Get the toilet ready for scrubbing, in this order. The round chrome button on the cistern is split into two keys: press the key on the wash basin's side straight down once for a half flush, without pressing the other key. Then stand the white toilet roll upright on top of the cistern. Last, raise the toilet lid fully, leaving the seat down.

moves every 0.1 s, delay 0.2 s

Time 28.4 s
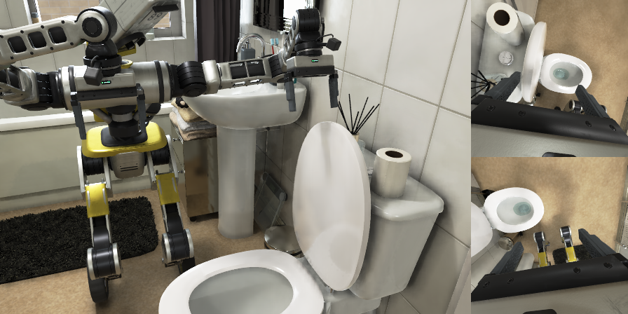C526 R438571432500600500405500468110e368533434 L553571475510593464405498468110e541562554

hold
hold
hold
hold
hold
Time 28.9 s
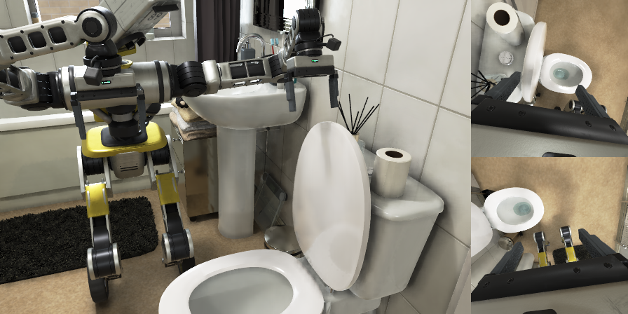C526 R438571432500600500405500468110e368533434 L553571475510593464405498468110e541562554

hold
hold
hold
hold
hold
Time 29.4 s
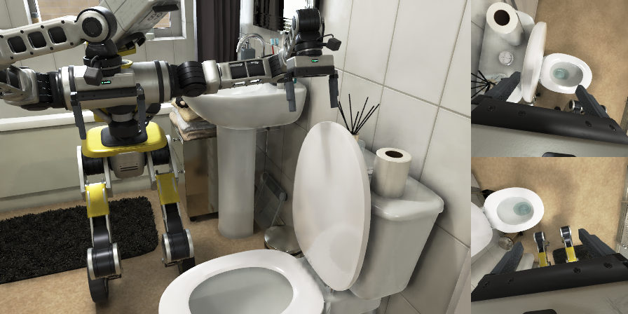C526 R438571432500600500405500468110e368533434 L553571475510593464405498468110e541562554

done
